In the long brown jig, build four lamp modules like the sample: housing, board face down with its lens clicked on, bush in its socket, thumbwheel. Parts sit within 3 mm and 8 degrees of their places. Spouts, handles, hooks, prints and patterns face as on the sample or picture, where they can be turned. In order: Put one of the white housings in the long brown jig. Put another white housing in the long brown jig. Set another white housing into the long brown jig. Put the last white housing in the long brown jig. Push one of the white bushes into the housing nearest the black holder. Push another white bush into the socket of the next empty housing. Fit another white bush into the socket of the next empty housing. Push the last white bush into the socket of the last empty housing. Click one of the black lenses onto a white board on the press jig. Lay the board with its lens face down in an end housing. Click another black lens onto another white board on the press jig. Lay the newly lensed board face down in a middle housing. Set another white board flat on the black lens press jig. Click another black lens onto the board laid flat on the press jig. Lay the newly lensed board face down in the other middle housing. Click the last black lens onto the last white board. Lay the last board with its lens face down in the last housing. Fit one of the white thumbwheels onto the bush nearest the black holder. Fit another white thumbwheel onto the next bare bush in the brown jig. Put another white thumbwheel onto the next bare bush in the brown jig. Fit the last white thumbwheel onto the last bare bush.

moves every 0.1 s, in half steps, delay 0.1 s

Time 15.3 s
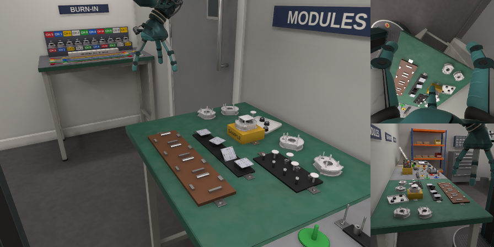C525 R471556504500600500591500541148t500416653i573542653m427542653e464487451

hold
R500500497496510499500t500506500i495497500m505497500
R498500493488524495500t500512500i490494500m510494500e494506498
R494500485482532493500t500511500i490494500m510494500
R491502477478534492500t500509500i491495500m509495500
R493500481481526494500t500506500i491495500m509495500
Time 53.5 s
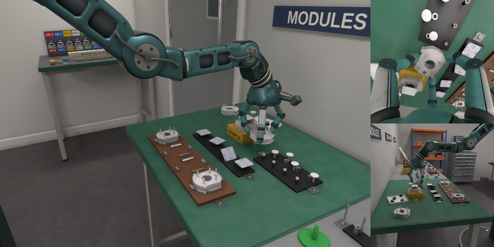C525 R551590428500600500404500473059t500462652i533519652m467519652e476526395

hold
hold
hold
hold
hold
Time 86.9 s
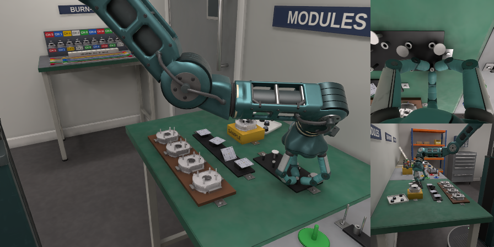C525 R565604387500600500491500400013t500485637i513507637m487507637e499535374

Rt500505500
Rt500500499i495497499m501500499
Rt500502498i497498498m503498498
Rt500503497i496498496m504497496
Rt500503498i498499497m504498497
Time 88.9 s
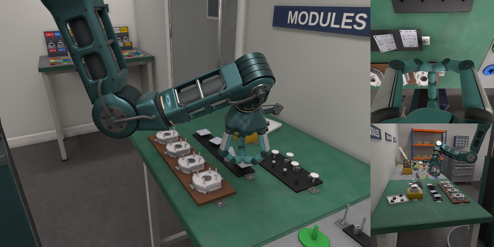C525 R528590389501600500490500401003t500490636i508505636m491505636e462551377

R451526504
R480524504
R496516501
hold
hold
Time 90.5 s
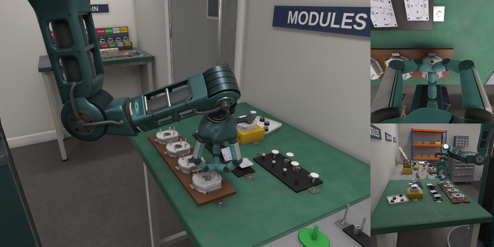C525 R516596390500600500490500400003t500490636i508505636m491505636e450552377

Rm503497498
Rm502497498
Rm502497498
Rt500503498m502497498
R501502502i498498499m502497498
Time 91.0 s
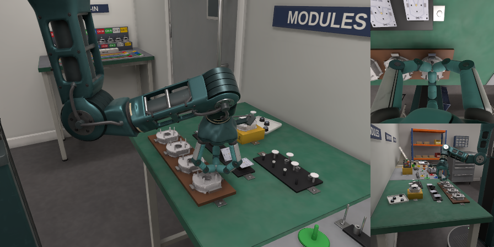C525 R515597390500600500490500400003t500490636i508505636m491505636e450552377

Ri498498499m503497498
R500504500i498498499m503497498
R500504500i498498498m502497498
R500504500i498498498m502497498
R500502500i498498498m502497498
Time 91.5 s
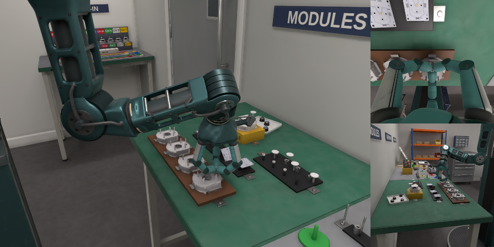C525 R516597390500600500490500400003t500490636i509505636m491505636e450552377

R500502500i498498498m502497498
Ri498498498m502497498
Ri498498498m502497498
Ri498498498m502497498
Rt500502499i498498499m502498499
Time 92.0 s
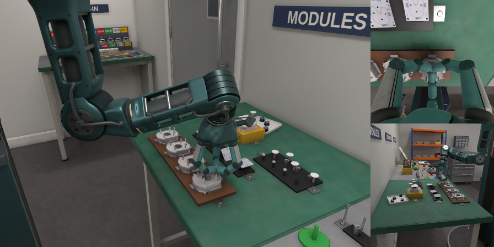C525 R516598390500600500490500400003t500490636i509505636m491505636e449552377

Rt500501500i499499500m501499500
Rt500499500i501500500m499500500
Rt500499500i501501500m499501500
Rt500498499i502501499m498501499
Rt500497500i502501500m498501500
Rt500498500m498501500
hold
R500498500
R500492500i501501500
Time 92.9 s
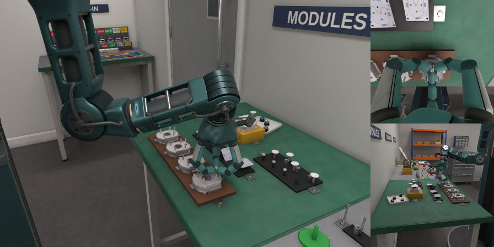C525 R516598390500600500490500400010t500486636i511507636m488507636e449552377

R500486500
R500482500
R500482500
hold
hold
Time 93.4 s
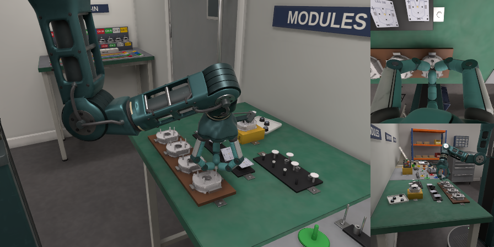C525 R516594390500600500490500400011t500486636i512507636m488507636e450552377

hold
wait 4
Rt500505500i496498500m504498500
R500498500
Rt500505500i496498500m504498500
Rt500505500i496498500m504497500
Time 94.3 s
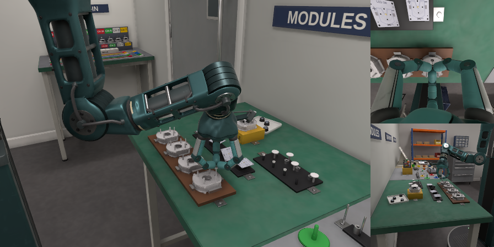C525 R516594390500600500490500400004t500490637i509505636m491505636e450552377

Rt500505500i496498500m504498500
Ri496497500m504498500
Rt500502498i498499498m503498498
Rt500503497i497498497m504498497
Ri497498498
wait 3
R500502500
R500506500
R499512498
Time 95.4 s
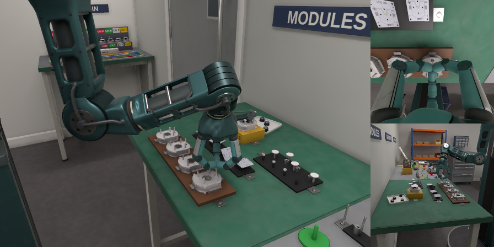C525 R516594390500600500490500400000t500493638i507504637m493504638e450552377

R499516498
R496522498500500500500
R496528498
R496532498t500503500
R499534498
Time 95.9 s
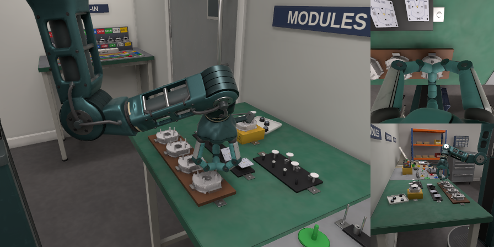C525 R516596390501600501491501400000t500493635i506504635m493504635e449552377

R499532498
hold
hold
R497530497
R497534497
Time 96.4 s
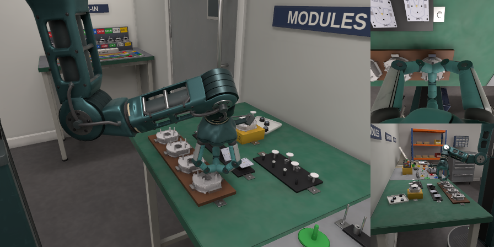C525 R516597390501600501491501400000t500493635i506504635m493504635e449552378

R497538497
R497542497
hold
hold
hold
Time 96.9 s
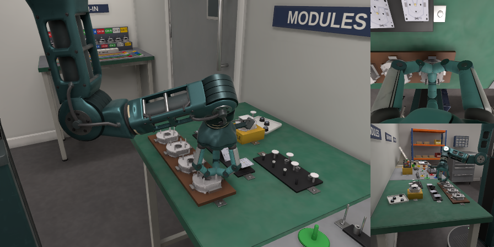C525 R516600390501600500491501400000t500494635i506504635m493504635e449552378

R496534495
R496540495
R496538495
hold
hold
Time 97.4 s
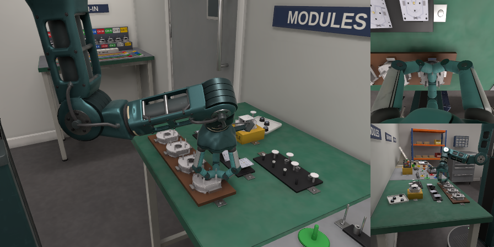C525 R516601390502600501491501400000t500493635i506504635m493504635e449552378

hold
R495530497
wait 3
R497518497t500501501i499499501m501499501
R499506498t500499500i499500500m501500500
R500500500i501500500m499500500
R500498500t500498500i502501500m498501500
Rt500498500i502501500m498501500
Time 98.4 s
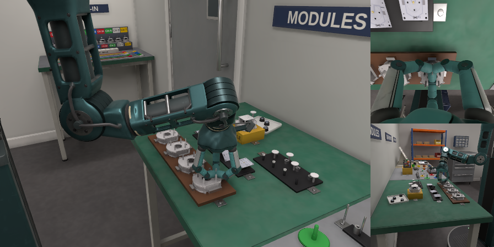C525 R516601390500600500490500400000t500492635i507504635m493504635e449552378

R498496501t500497500i503502500m497501500
R500490500t500496500i503502500m497502500
R500484500t500496501i503502501
R500476500t500497501i503502501m497501500
R500472500t500498501i502501501m498501501
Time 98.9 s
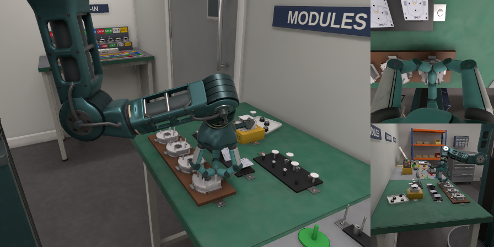C525 R515599390500600500490500400008t500488635i511506635m489506635e449552378

R500476500
R500484500
Ri501500501
hold
hold
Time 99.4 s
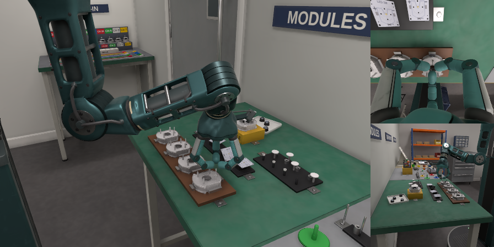C525 R515594390500600500490500400012t500486636i512507636m488507636e450552377

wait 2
R505494503500504500500
R515486506500510500500
R537482514500526500500
R560484523500542500500
R583492532500560500500
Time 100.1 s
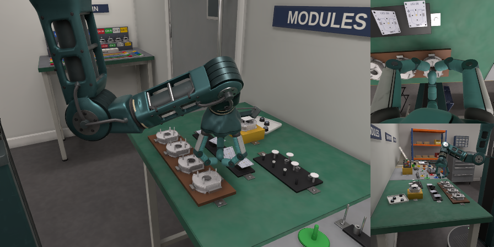C525 R519591391500600500481500402012t500486636i513507636m488507636e453552377

R599502538500572500500
R605512540502576499500
R603520540500576497500
R592526536500570497500
R577528530500558497500
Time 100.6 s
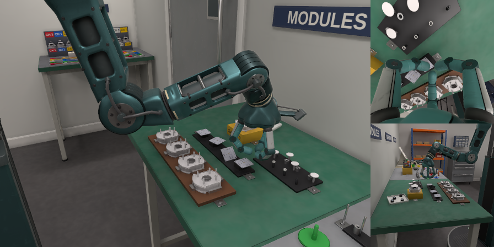C525 R544593401499600500427499431012t500486636i513507636m488507636e468549380

R552524519500540497500
R529518510499522498500
R511510504499510498500
R503502500
hold
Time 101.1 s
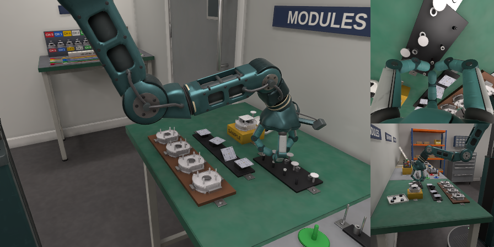C525 R556598406499600500409500457012t500486636i513507636m488507636e476547384

hold
hold
hold
hold
R500508500
R500514500
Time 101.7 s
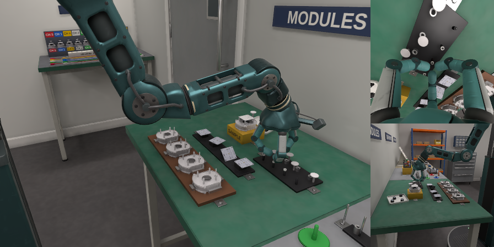C525 R556598406500600500409500458012t500486636i513507636m488507636e476547384

R500522500
R500526500
R499522498
R500514500
R500506500
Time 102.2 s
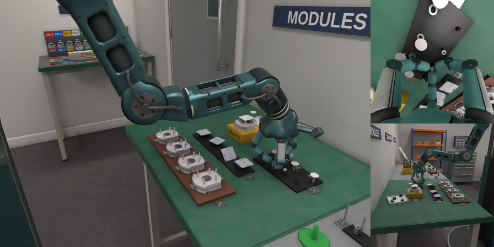C525 R556603406500600500409500458012t500486636i513507636m488507636e476547384

hold
hold
Rt500505500i496497500m504498500
hold
Ri495497500m504498500
Rt500499500i495497500m504497500
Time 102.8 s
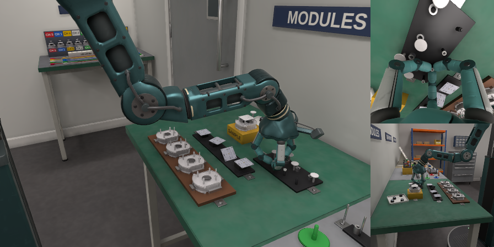C525 R556604406500600500409500458005t500490636i510506637m490506637e476547384

Rt500501499i498499498m502499498
Rt500503498i497498496m503498497
hold
Ri498499498
hold
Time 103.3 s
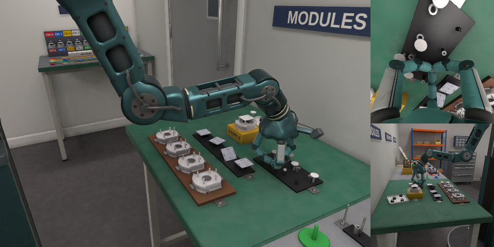C525 R556604406500600500409500458003t500489636i508505636m491505636e476547384

hold
R500494500
R497486500
R487472500500494500500
R468462503500484500500
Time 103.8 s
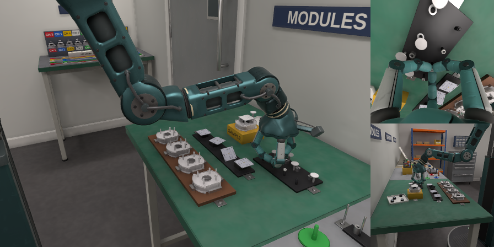C525 R556602406500600500409500458004t500490636i508505636m491505636e476547384

R440458505500466500500
R408460508500448500500
R387466510500436500500
R377474511500428503500
R372484511500422503500
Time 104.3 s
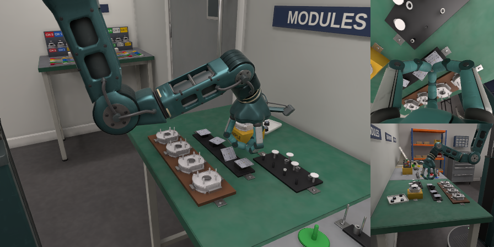C525 R535592408501600500434501425004t500490636i508505636m491505636e462551381

R377494511501422502500
R394510509501432502500i499498500m502497498
R418524508500446503500
R451528507500466503500
R478524502
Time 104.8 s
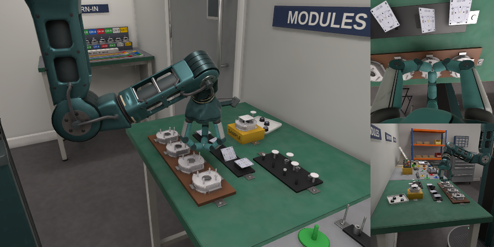C525 R508593410501600500487500401004t500490636i509505637m491505636e444552377

R496516501501496502500
hold
R500500500500500500500i498498498m502497498
Ri498498498m502498498
hold
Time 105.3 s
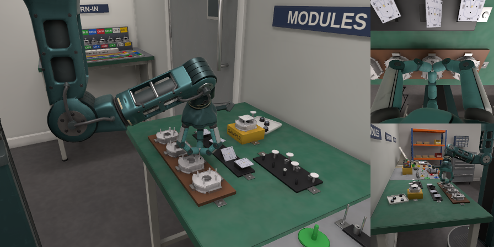C525 R506596410500600500491501400004t500490636i509505637m491505636e442552376

hold
Ri498498498m502498498
Ri498498498m502498498
Ri498498498m502498498
Rt500503498i498498499m502498499
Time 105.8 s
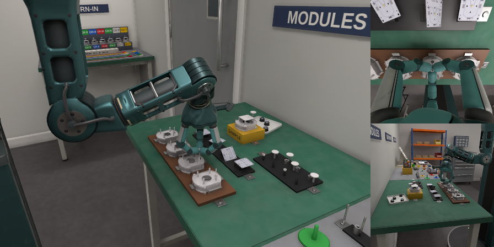C525 R506596410500600500491500400004t500490636i509505636m491505636e442552376

Ri498498499m502498499
R502504499i498498499m502498499
R502506499i498498498m502497498
hold
R500502500
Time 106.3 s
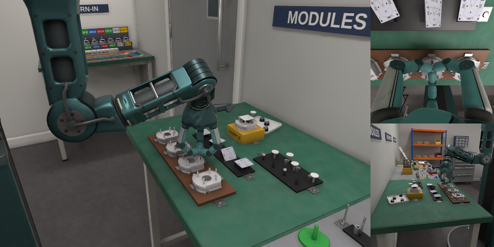C525 R507596410500600500491500400003t500491635i509505637m491505636e442552376

Rt500501499i497497497m502497498
hold
hold
hold
R498502501
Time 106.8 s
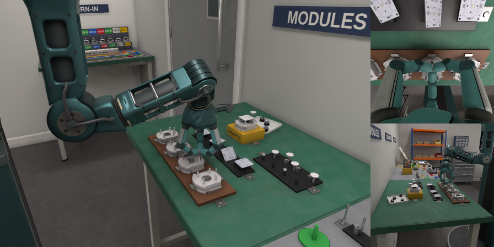C525 R507597410500600500491500400003t500491635i509505636m491505636e442552376

R498504501
R500506500
hold
R500502500
R500502500
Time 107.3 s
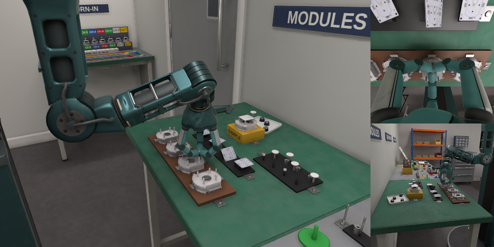C525 R506598410500600500491500400003t500491635i509505636m491505636e442552376

hold
hold
Rt500501500m503497498
Ri498498498m502498498
Rt500501500i499499500m501499500
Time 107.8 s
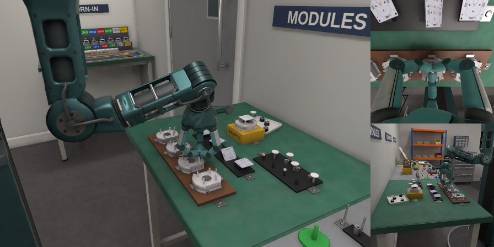C525 R506598410500600500491500400004t500491636i509505636m491505636e442552376

Rt500499500i502501501m498501501
Rt500497500i504502501m497502501
Rt500496500m496502500
Ri503502500
Rt500498501m498501500
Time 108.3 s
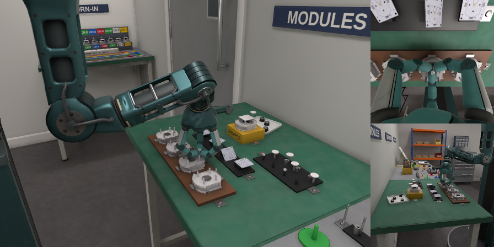C525 R506598410500600500491500400008t500488635i511506636m489506636e442552376

Rt500498501
R500498500
R500492500
R500486500
R500482500
R500484500
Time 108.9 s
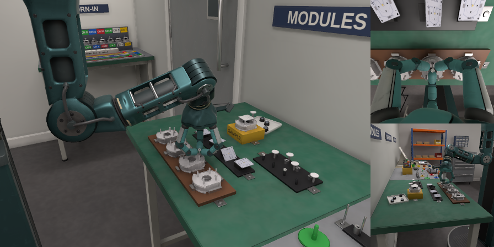C525 R506596410500600500491500400012t500486636i513507636m488507636e442552376

R500490500
hold
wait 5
R500502500
R500506497
R500508497
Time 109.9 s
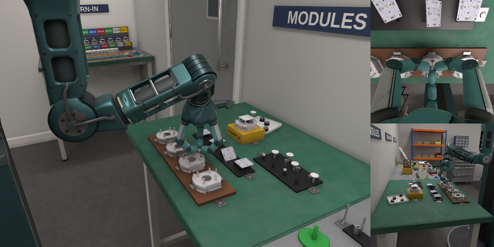C525 R506594410500600500491500400012t500486636i513507636m488507636e442552376

R499506498
R500504500
hold
hold
hold
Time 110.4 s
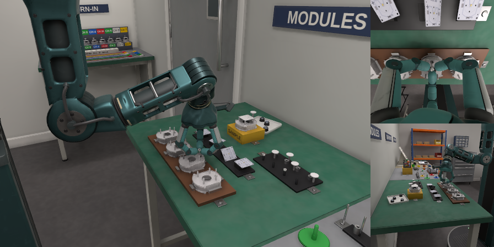C525 R506596410500600500491500400012t500486636i513507636m488507636e442552376

Rt500505500i496498500m504498500
hold
Rt500505500i496498500m504498500
Rt500500499i499500500m501500500
Rt500501499i497498498m503498498
Ri496498497m504498497
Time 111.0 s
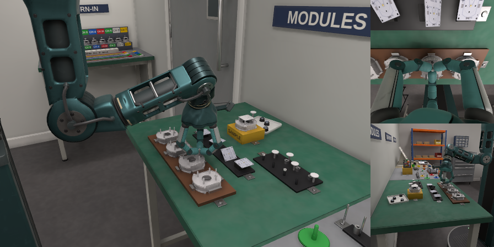C525 R506596410500600500491500400005t500490636i510506637m490506637e442552376

Rt500502499
Rt500502499
hold
hold
R497500500
R496500498
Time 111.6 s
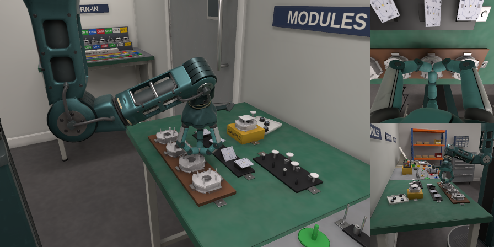C525 R506596410500600500491500400004t500490636i509505636m491505636e442552376

R497502500
R500504500
R501506502
R503506500
R503504500
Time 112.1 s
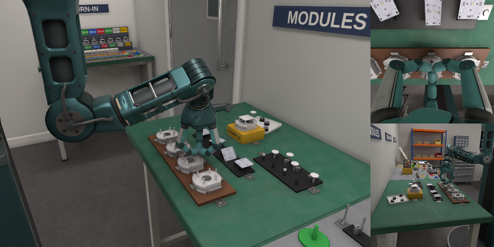C525 R506596410500600500491500400004t500490636i509505636m491505636e441552376

R501502502
R501502502
hold
hold
hold
hold
